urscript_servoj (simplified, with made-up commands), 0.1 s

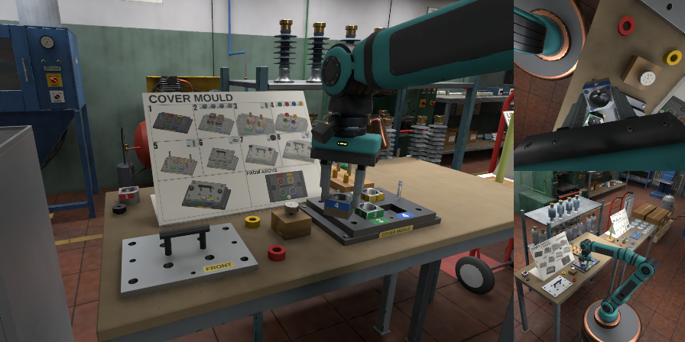R joints 13 -26 127 0 79 52, 382 -73 94, 0 0 -100, 91 42 0, 46. Base. Camera 36 382 315, 76 -57 -30, -60 -80 1
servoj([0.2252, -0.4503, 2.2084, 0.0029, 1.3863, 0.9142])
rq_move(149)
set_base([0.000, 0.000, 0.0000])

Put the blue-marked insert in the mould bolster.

servoj([0.3357, -0.4388, 2.1810, 0.0016, 1.3949, 0.6032])
rq_move(172)
